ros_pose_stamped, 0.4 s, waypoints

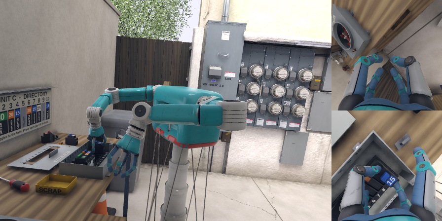R 446 -222 73, -17 -29 -94, -86 51 0, 38, tips 0 -25 121, 75 0 122, 0 26 121, -75 0 122. L 498 391 186, 42 9 -90, -44 -85 -29, 27, tips 0 21 123, 21 0 123, 0 -20 123, -21 0 123. Base. Camera 693 1050 521, -47 -87 -17, -88 46 9
right_pose: {position: {x: 0.4461, y: -0.2217, z: 0.0727}, orientation: {x: 0.488, y: -0.856, z: 0.085, w: 0.150}}
right_gripper: {position: 0.0375}
right_thumb: {thumb_x: 0.0000, thumb_y: -0.0246, thumb_z: 0.1207}
right_index: {index_x: 0.0754, index_y: 0.0000, index_z: 0.1215}
right_middle: {middle_x: 0.0000, middle_y: 0.0263, middle_z: 0.1210}
right_ring: {ring_x: -0.0753, ring_y: 0.0000, ring_z: 0.1220}
left_pose: {position: {x: 0.4979, y: 0.3910, z: 0.1860}, orientation: {x: -0.941, y: 0.258, z: -0.194, w: 0.103}}
left_gripper: {position: 0.0274}
left_thumb: {thumb_x: 0.0000, thumb_y: 0.0206, thumb_z: 0.1234}
left_index: {index_x: 0.0208, index_y: 0.0000, index_z: 0.1232}
left_middle: {middle_x: 0.0000, middle_y: -0.0201, middle_z: 0.1228}
left_ring: {ring_x: -0.0208, ring_y: 0.0000, ring_z: 0.1232}
base: {forward: 0.0000, left: 0.0000, turn_left: 0.000}

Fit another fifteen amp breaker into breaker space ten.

right_pose: {position: {x: 0.4454, y: -0.2223, z: 0.0606}, orientation: {x: 0.488, y: -0.855, z: 0.088, w: 0.153}}
right_gripper: {position: 0.0232}
right_thumb: {thumb_x: 0.0000, thumb_y: 0.0048, thumb_z: 0.1022}
right_index: {index_x: 0.0750, index_y: 0.0000, index_z: 0.1217}
right_middle: {middle_x: 0.0000, middle_y: -0.0162, middle_z: 0.0916}
right_ring: {ring_x: -0.0750, ring_y: 0.0000, ring_z: 0.1221}
left_pose: {position: {x: 0.5015, y: 0.3907, z: 0.1843}, orientation: {x: -0.942, y: 0.257, z: -0.190, w: 0.099}}
left_gripper: {position: 0.0283}
left_thumb: {thumb_x: 0.0000, thumb_y: 0.0213, thumb_z: 0.1226}
left_index: {index_x: 0.0206, index_y: 0.0000, index_z: 0.1228}
left_middle: {middle_x: 0.0000, middle_y: -0.0205, middle_z: 0.1230}
left_ring: {ring_x: -0.0207, ring_y: 0.0000, ring_z: 0.1228}
base: {forward: 0.0011, left: 0.0000, turn_left: 0.000}
